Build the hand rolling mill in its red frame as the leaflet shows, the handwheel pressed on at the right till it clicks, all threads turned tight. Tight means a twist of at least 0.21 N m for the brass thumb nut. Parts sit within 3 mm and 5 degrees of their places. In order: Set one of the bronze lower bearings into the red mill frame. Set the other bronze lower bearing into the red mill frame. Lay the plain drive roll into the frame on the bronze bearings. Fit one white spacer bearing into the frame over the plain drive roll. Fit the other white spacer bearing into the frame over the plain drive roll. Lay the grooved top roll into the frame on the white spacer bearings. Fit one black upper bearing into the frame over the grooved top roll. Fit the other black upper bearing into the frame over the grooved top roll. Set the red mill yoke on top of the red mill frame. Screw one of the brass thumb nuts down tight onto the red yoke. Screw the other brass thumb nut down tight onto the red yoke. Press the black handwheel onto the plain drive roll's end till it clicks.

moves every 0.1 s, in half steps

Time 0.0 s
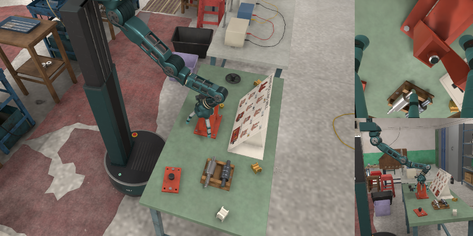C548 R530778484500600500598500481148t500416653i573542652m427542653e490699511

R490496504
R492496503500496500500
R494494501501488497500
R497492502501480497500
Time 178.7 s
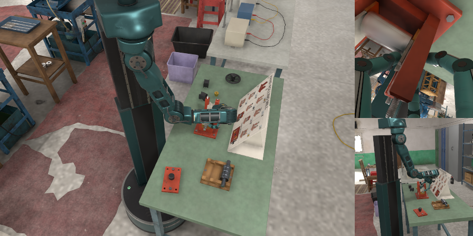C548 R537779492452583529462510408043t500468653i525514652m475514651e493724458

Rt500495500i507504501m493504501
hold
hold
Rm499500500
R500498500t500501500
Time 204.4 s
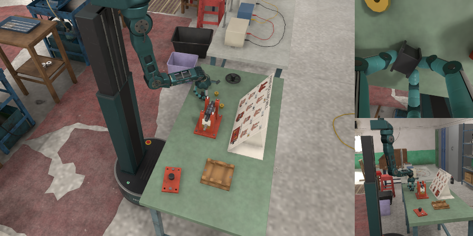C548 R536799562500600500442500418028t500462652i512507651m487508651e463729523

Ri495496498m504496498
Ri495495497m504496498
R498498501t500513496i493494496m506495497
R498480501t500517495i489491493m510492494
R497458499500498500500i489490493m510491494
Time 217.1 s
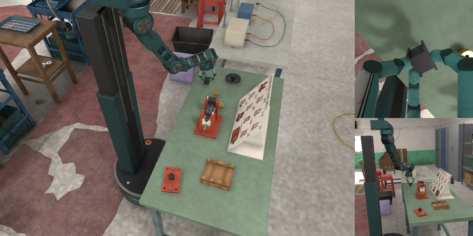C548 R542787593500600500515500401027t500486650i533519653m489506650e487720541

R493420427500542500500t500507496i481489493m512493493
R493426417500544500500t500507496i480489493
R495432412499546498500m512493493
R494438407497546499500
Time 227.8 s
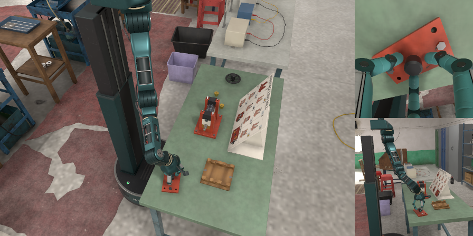C548 R487798417500600500408500461041t500471652i525514653m475514652e460714471

Rt500505500i495497500m504498500
Rt500505500
Rt500505500i495497500m504498500
Rt500505500i495497500m504498500
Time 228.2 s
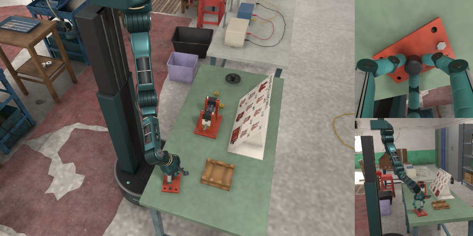C548 R487798417500600500408500461032t500476652i521512653m478512652e460714471

Rt500502500i495497500m504498500
Rt500499500i499500500m504498500
Ri500500499m504497500
Rt500507497i491495496m506496497
Rt500517493i479488489m518490490
Rt500522490i474485484m523487485
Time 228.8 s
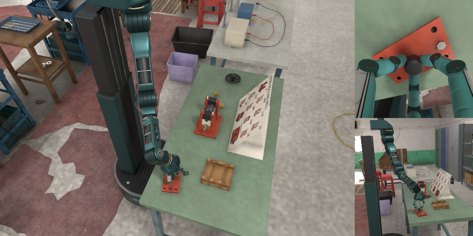C548 R487798417500600500408500461024t500478652i518510653m483510652e460714471

Rt500520491
Ri475486485
Rt500521490i474485484m523487485
Rt500523488i471483481m526485482
Rt500525486i468482477m529484479
Rt500527485i467481476m530483478
R499498503
R501498502
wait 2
R503476505
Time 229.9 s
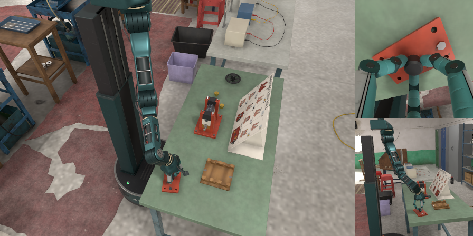C548 R487797417500600500408500461023t500479652i517510652m484509652e461714471

R507454512
R517434532499504498500
R527418556500506500500
R536416574500506500500
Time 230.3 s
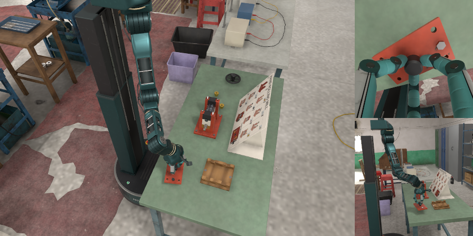C548 R492784425499600501407500464023t500479652i517510652m484509652e461720482

R543422577
R545430580500504500500
R547434579502506499500
R547438579502506499500
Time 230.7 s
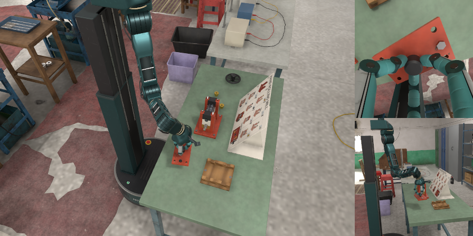C548 R502770442499600501406500467023t500479652i517510652m484509652e462726496

R548440581500506500500
R547440584500506500500
R546442587501506497500
R548444585501506497500
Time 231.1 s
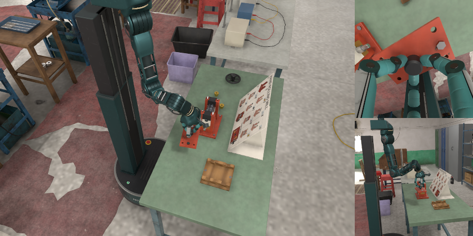C548 R513759460499600501404500471023t500479652i517510652m484509652e462728505

R548446585502506499500
R549448587502506499500
R549450587500506500500i466482476m529484479
R550452589499506498500i466482476m529484479
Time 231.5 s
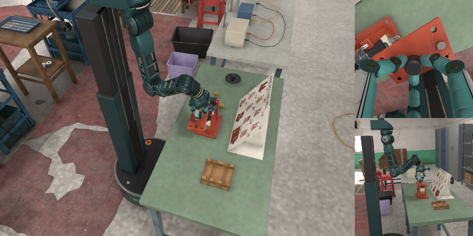C548 R524749478498600501403499475023t500479652i517510652m484509652e464728510

R551456591501506497500i466482476m529484479
R552462592502506499500i466482475m529484479
R552470592502506499500i466482475m529484479
R549486587502504499500i466482475m529484479
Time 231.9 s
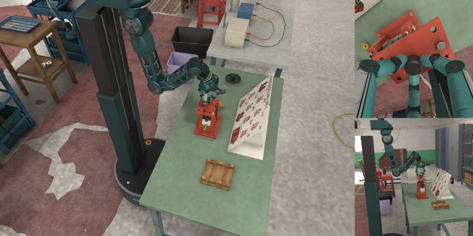C548 R536743498499600501402499479023t500479652i517510652m484509652e469728512

R541504578502504499500i466482475m529484479
R525520552i466482475m529484479
R510526527501502497500i466482475m529484479
R500518507i466482475m529484479
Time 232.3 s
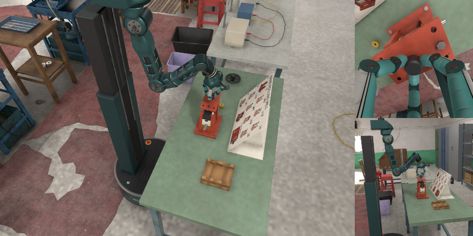C548 R542748508499600502402499481023t500479652i517510652m484509652e470728516

Ri466482475m529484479
Ri466482475m529484479
R496494500i466482475m529484479
Ri466482475m529484479
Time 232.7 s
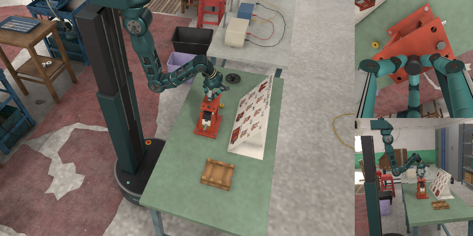C548 R542748507499600502402500481023t500479652i517510652m484509652e469728516

Ri466483475m529484479
R494494501i466483475m529484479
Ri466483475m529484479
Ri466483475m529484479
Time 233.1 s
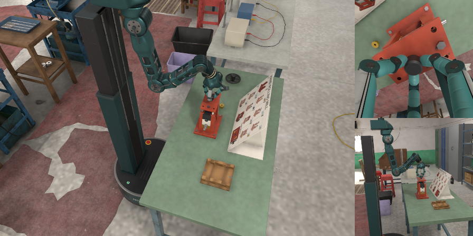C548 R541748508499600502402500481023t500479652i517510652m484509652e469728516

R496496500i466483475m529484480
Ri466483475m529484480
Ri466483475m529484480
Ri466483475m529484480
Ri466483475m529485480
Ri466483475m529485480
Ri466483475m529485480
Ri466483475m529485480
R495498503500502500500i466483475m529485480
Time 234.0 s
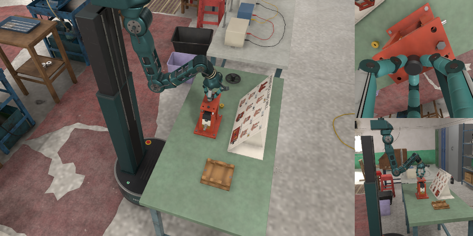C548 R541748508499600502402500481023t500479652i517510652m484509652e469728516

R494508501i466483475m529485480
R492516503497502499500i466483475m529485480
R494516501i465483475m529485480
R495512503i465483475m529485480
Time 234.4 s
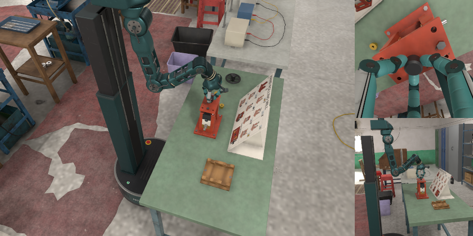C548 R541752508499600501401499483023t500479652i517510652m484509652e466728517

R497510502i465483475m529485480
R496510500i465483475m529485480
R496512500i465483475m529485480
R496510500i465483475m529485480
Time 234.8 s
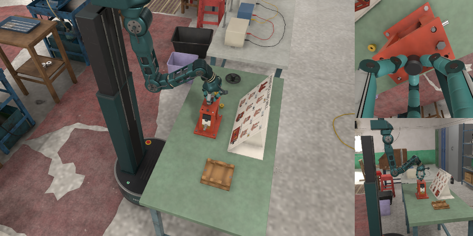C548 R541756508499600501401499483023t500479652i517510652m484509652e464729517

Ri465483475m529485480
Ri465483475m529485480
Ri465483475m529485480
Ri465483475m529485480
R497502502t500516493i479490489m517491491
Rt500501499i498499499m502499499
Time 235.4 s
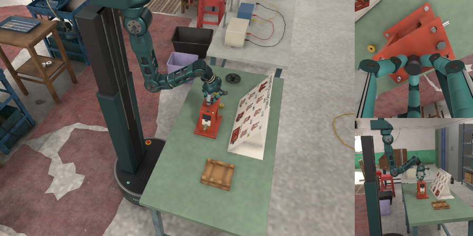C548 R541756508500600501401500483023t500479652i517510652m484509652e464729517

Rt500499500i501500500m499500500
Rt500499500i501501500m499501500
Rt500499500i501501500m499501500
Rt500498500i501501500m498501500
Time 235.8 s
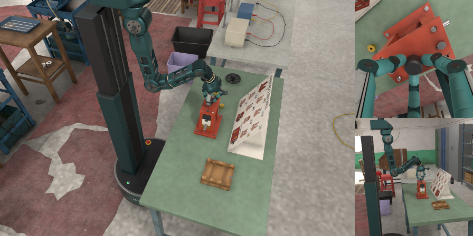C548 R541756508500600501402500483028t500477653i520511653m482510652e464729517

R496502500t500494500i505503500m494504500
Ri506503499
Rt500497500i504502499
hold
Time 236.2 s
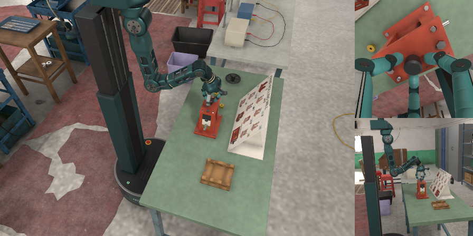C548 R541756508500600501401500483039t500471653i524514652m477514652e464729517

R498492501
R498472501
R500452507500494500500m499501500
R503440520500484500500
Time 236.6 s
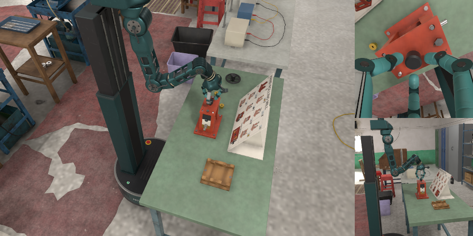C548 R541752508500600501402500482040t500471653i525514652m476514652e467728517

R510454543500470500500
R520492570500460500500
R525528590500456500500
R525550593500454500500
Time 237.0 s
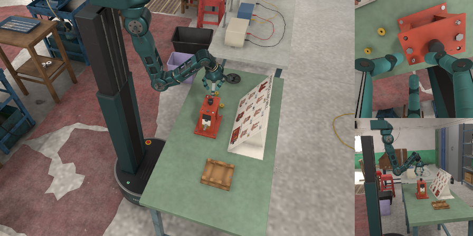C548 R544746519500600500408500460041t500471653i525514652m475515652e473727518

R523560587500454500500
R523566582502454499500
R522570581502454499500
R522572578502454499500
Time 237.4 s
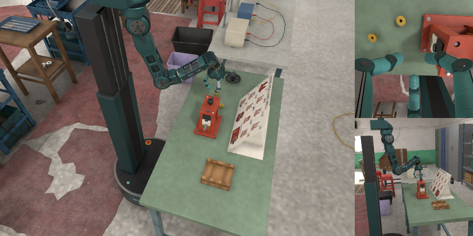C548 R550761539499600499430499428041t500471653i525514652m475515652e475727522

R522574578502452499500
R521576576503452498500
R519578573503454498500
R520580570501456497500
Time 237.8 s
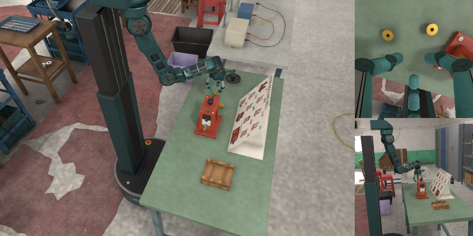C548 R555777555499600500459499409041t500471653i525514652m475515652e482724526

R517576562501458497500
R514568553502462499500
R510556539502470499500
R504542526502478499500
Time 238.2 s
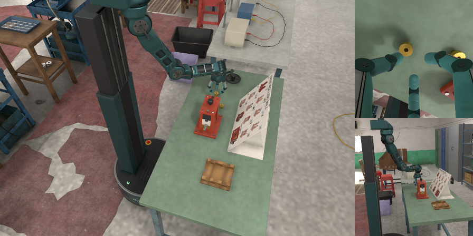C548 R559791567499600499486499401041t500471653i525514652m475515652e493719532

R500528514502486499500
hold
hold
hold
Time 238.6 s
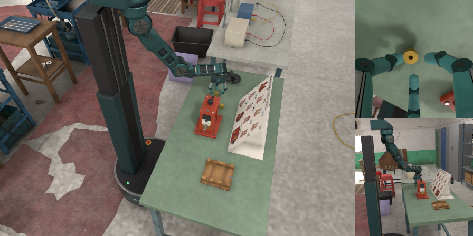C548 R559795569499600500492500400041t500471653i525514652m475515652e496717533

hold
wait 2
R497500499
R499500498
hold
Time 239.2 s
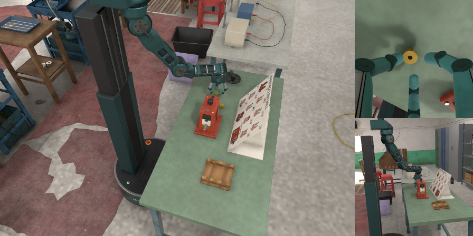C548 R560795569499600500492500400041t500471653i525514652m475515652e496717533

hold
R496500500
hold
R495510508
R495520515501498497500
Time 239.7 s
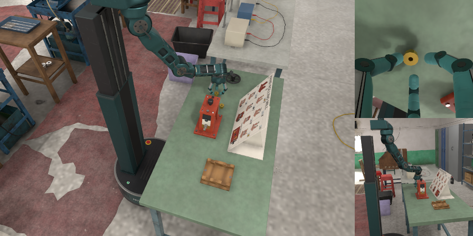C548 R560797570500600500492500400041t500471653i525514652m475515652e497716533

R494526513
R494528506
R496518500500500500500
hold
